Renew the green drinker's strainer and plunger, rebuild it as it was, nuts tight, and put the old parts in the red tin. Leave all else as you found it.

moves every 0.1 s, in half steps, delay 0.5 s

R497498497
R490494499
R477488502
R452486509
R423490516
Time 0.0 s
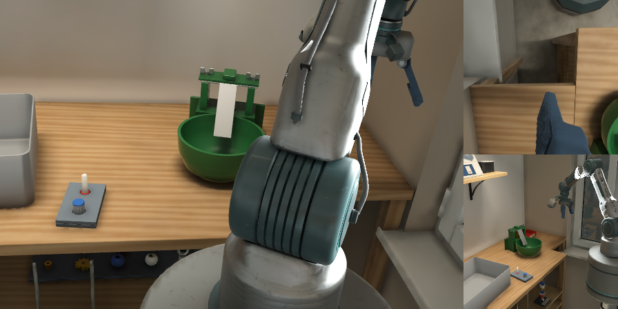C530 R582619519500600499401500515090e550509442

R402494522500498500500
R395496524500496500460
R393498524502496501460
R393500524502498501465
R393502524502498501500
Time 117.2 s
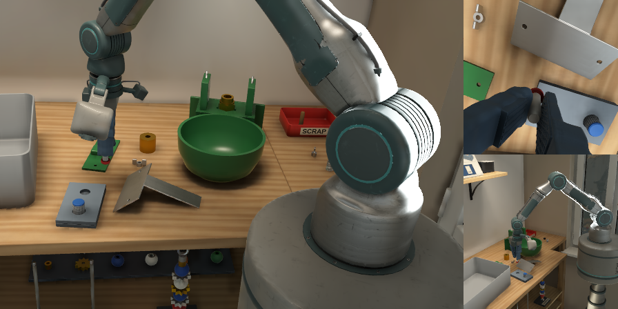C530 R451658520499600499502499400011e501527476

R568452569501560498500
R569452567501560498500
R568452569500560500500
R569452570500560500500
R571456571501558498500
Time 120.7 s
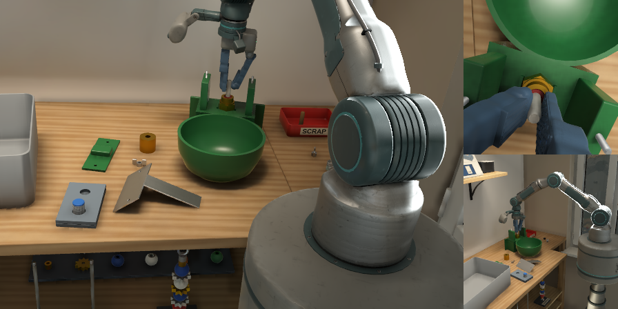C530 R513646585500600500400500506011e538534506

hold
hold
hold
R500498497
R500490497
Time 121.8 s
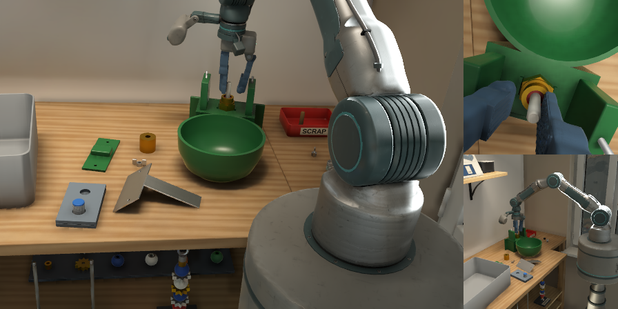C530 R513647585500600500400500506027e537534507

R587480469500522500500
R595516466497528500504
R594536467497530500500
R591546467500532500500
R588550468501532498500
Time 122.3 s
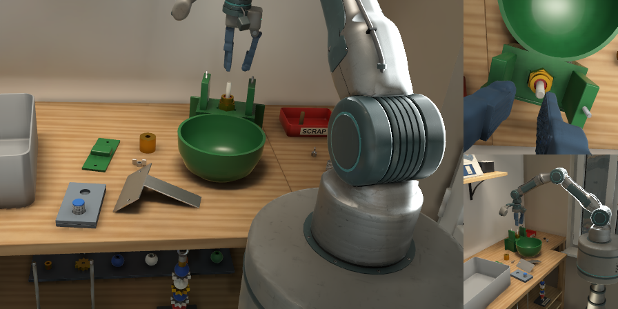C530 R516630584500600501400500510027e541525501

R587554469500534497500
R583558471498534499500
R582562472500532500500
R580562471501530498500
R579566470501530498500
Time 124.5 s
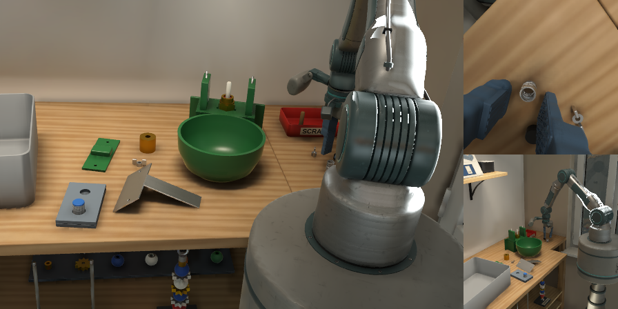C530 R579674563500600500434500575031e573532509

R504534495
R505530494
R504518493
R502506494
hold
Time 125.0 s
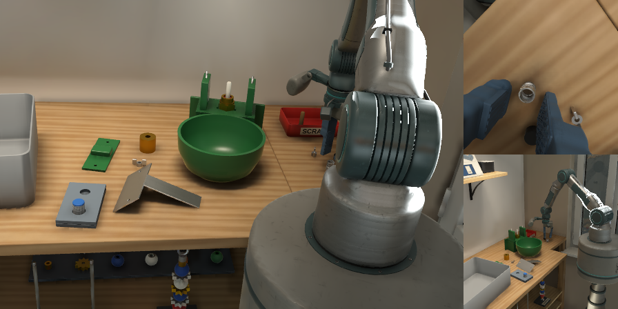C530 R579675563500600500434500575031e573532509

hold
R498498499500500500482
hold
hold
hold
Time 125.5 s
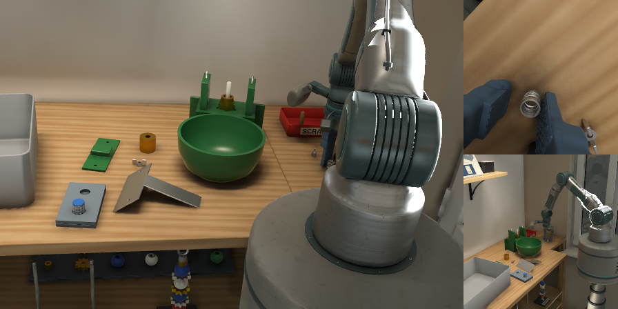C530 R580682562500600500434500575031e574537512

hold
hold
R501496498500500500492
hold
hold
hold
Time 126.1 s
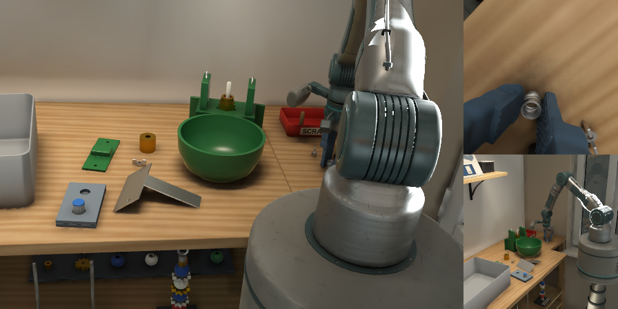C530 R580682562500600500434500575018e574537512

R496486499
R489470501
R471448507500496500500
R454430513500492500500
R440422517500486500500
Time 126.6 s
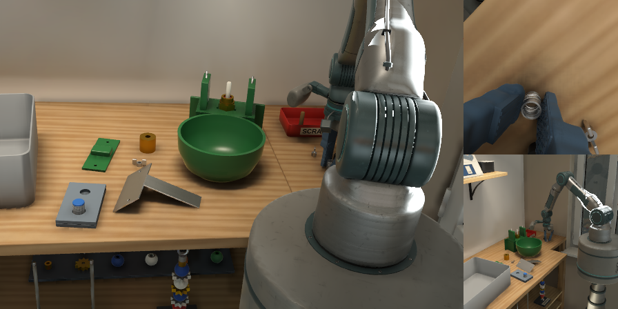C530 R580682562500600500434500575018e574537512

R432422518499482502500
R429422518499476502500
R428424520500474503500
R426426521502472501500
R426428521500470500500
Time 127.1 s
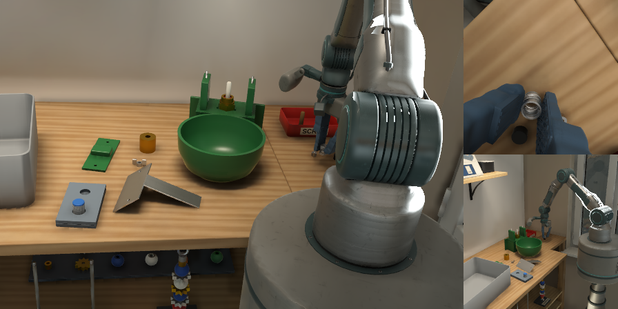C530 R574672564501600500432500573018e570530508

R426428521499470502500
R425428520499470502500
R424430521502470501500
R421432522502470501500
R421436522499470502500
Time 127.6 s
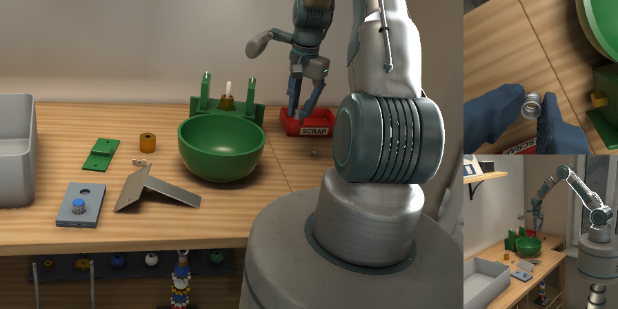C530 R553650570501600500416500554018e559521501

R417444523499472502500
R413460525500476503500
R413482525502480501500
R432524518500486500500
R456558512500492500500
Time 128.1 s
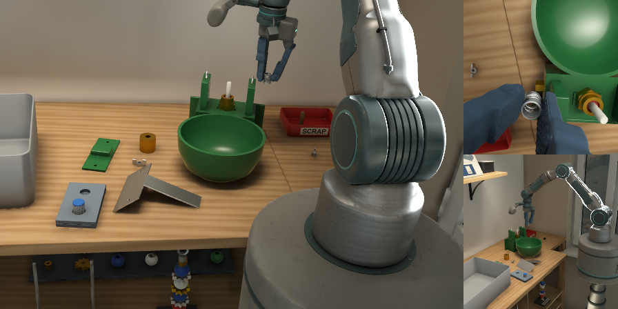C530 R532632576500600500404500528018e549518496

R480558504502496501500
R496536499
R504514495
hold
hold
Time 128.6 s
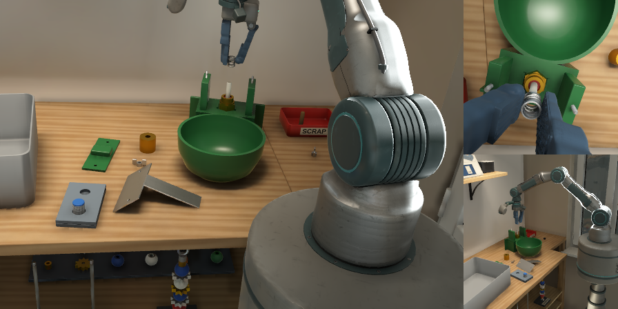C530 R511629583501600499400501509018e539525500

hold
hold
hold
R504496495
hold
hold
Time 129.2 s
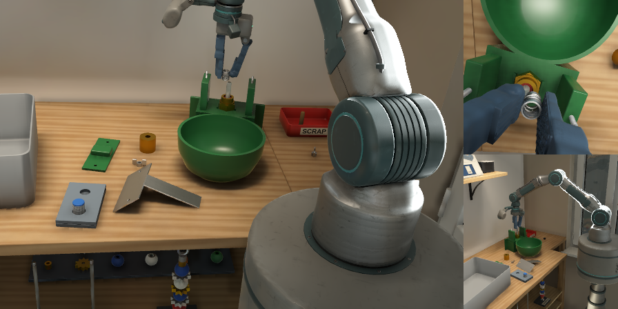C530 R509637583500600500400500508018e537529503

hold
R509494505
R515492510
R515496510
R509502505
R504502501
hold
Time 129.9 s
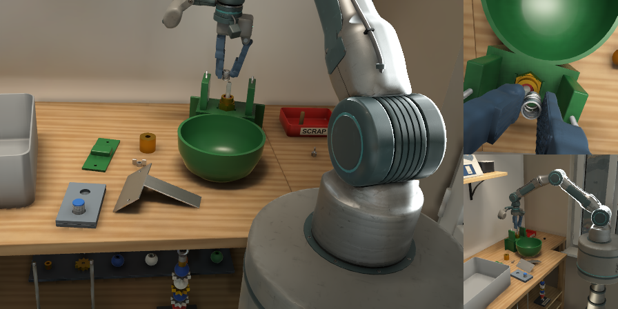C530 R509637583500600500400500508018e537529503

hold
R503502497
R503510497
R501516498
R501514498
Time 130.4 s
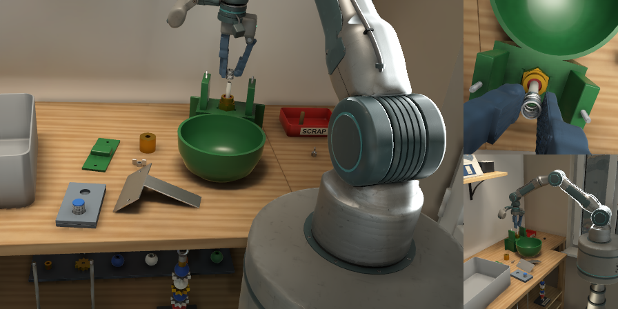C530 R512637586500600500400500508018e538530504

hold
hold
R501496496
hold
hold
hold
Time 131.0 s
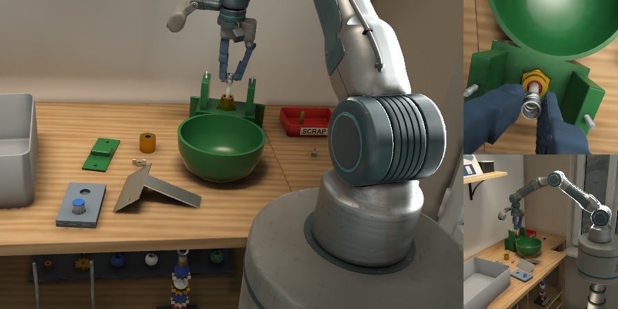C530 R512640586500600500400500508018e538532505

R503508497
R503518497
R503530497
R501534498
R501530498
R503520497
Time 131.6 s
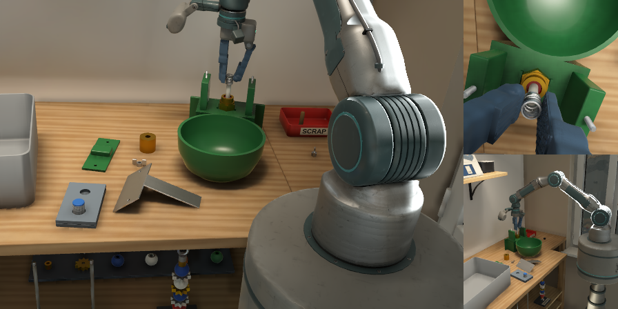C530 R512640586500600500400500508018e538532505

R503508497
hold
hold
R503496497500500500513
hold
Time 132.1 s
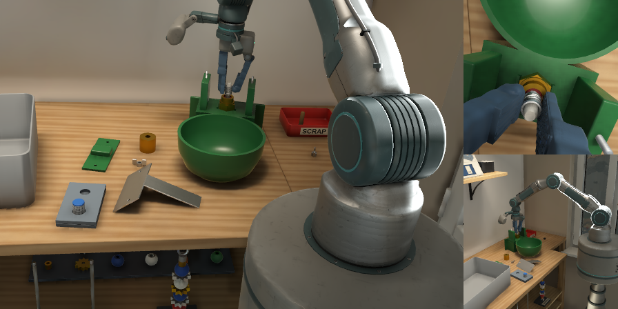C530 R512648586500600500400500508018e537536508

hold
hold
hold
R500484497
R494466498
R493436496502498501500
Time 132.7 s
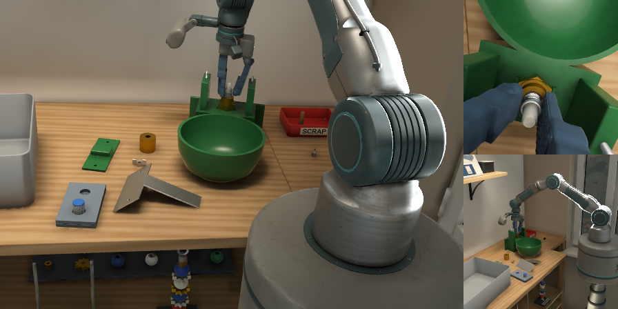C530 R512650586500600500400500508028e537536508

R489414491500494500500
R475404484500478500500
R454412474500458500518
R433440461500444500500
R415474451500438500500
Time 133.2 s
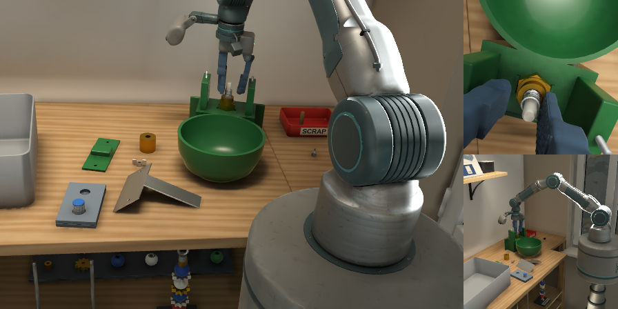C530 R512648586500600500400500508031e537535507

R409504446500432500500
R411524447499428502500
R417542450499426502500
R423554455500426500500
R434568460500428500500
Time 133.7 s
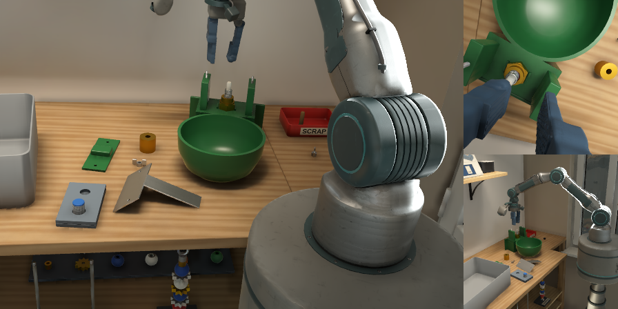C530 R501626581500600501402500480033e534525498

R445582466500430500500
R460592473500434500500
R470598480500442503500
R482596484500456503500
R491590489502472501500
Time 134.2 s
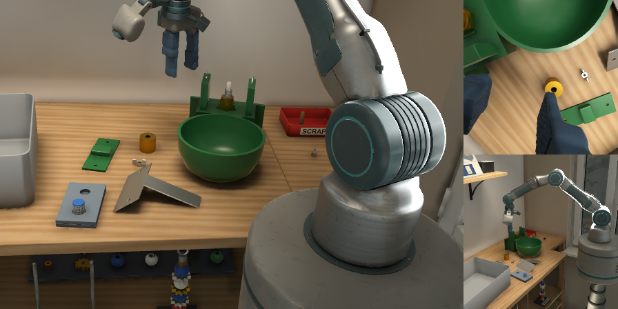C530 R477634568500600500437500423049e522528494

R497566495500486500500
R500540497
R501516498502500501500
hold
hold
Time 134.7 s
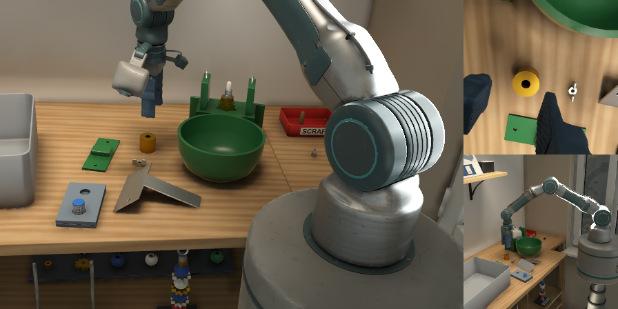C530 R467657562500600499485499401049e512540498

hold
R501512498
R503528500
R502534501
R502532501
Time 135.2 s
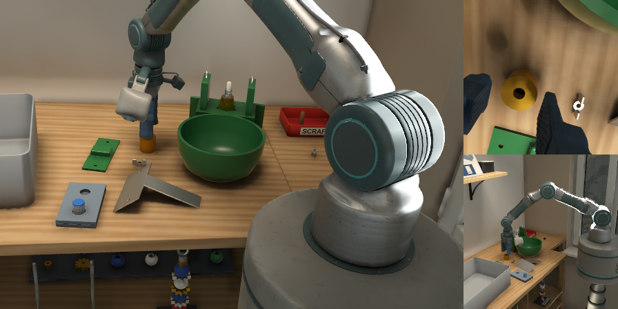C530 R466670561500600500495500400049e509547500

R503518500
R503506500
hold
hold
R501496498500500500482
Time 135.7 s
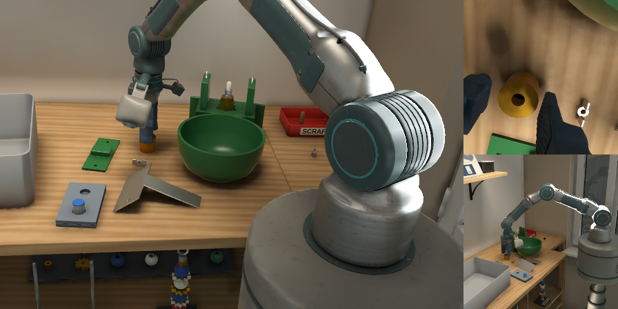C530 R466676562500600500495500400049e509551502

hold
hold
hold
hold
hold
R503484497
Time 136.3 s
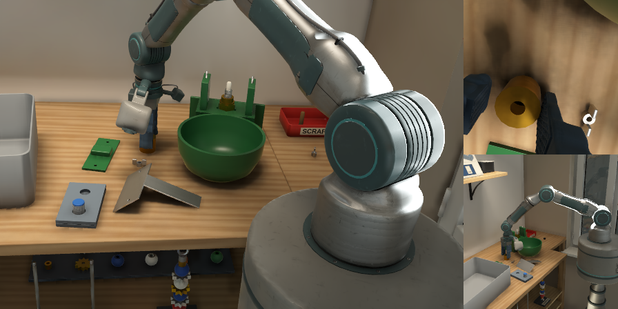C530 R466679562500600500495500400049e508553503

R504466498500498500500
R506436500500492500500
R510414501500482500500
R517400504500466500500
R526398509500450500500
R536400513500442500500
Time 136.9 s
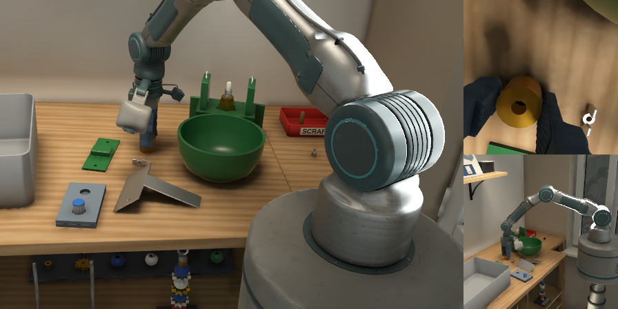C530 R466678562500600499495499400040e508552503

R547406516501436498500
R557412520501432498500
R564418523501428498500
R573428528501428498500
R579438531501428498500
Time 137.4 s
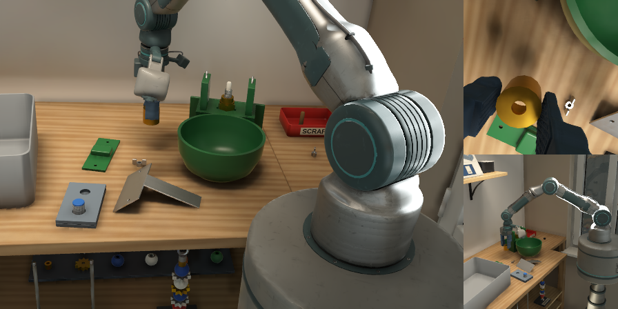C530 R468659563500600500515500401040e514539498

R585446533500430500500
R589454534501434498500
R593466535501438498500
R592482534503444500500
R580518529503458500500
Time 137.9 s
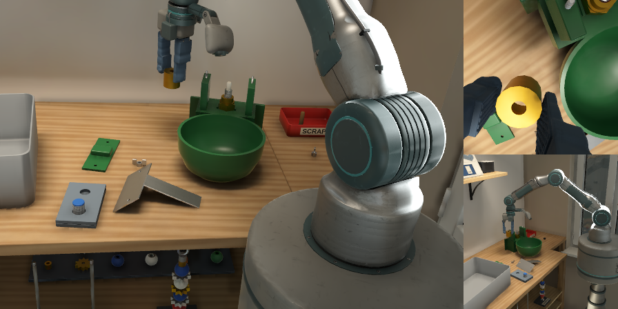C530 R485634570500600500575500434040e525526495

R563550522501472498500
R535566512
R513564503500496500500
R501550496
R501532496
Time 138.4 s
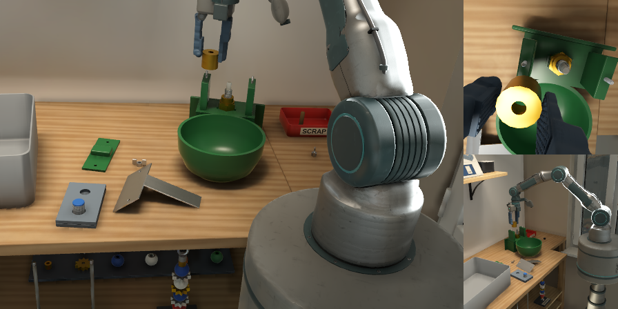C530 R508624580500600500599500489040e538522497

R501514496
hold
hold
R503492500
R504480501
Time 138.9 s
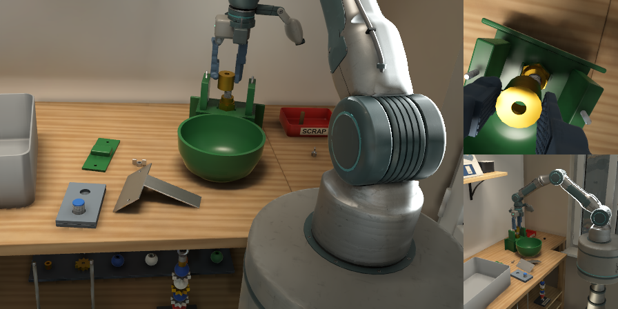C530 R517640584500600499600500502040e540529504

R510480506
R516494509
R512514508
R504526501
R501516498
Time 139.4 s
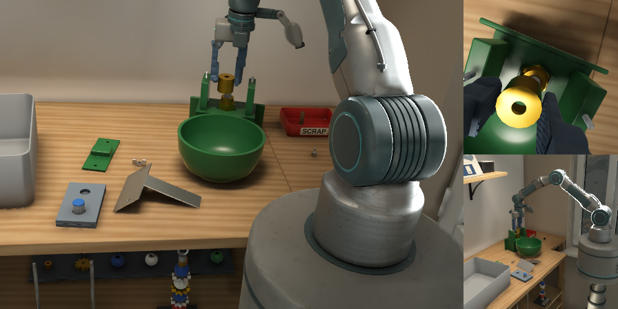C530 R517641584500600500600500502040e540529504

hold
hold
R503496497
R503498497
R501504496
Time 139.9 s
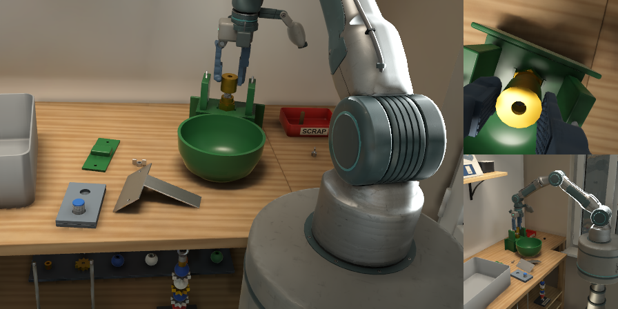C530 R519642586500600499600500502040e541531506

R501510496
R501514496
R503514497
R501512498
R501510498
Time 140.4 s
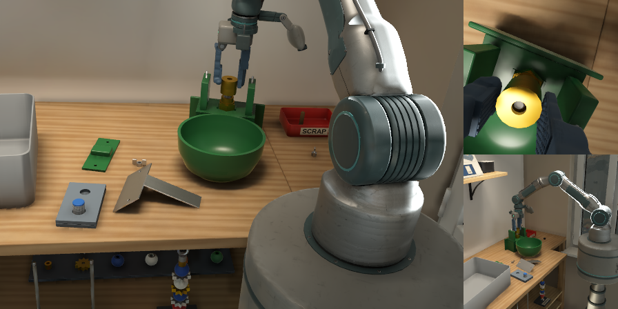C530 R519643586500600499600500502040e541532506

hold
R503504497
hold
hold
R502502494500516500500
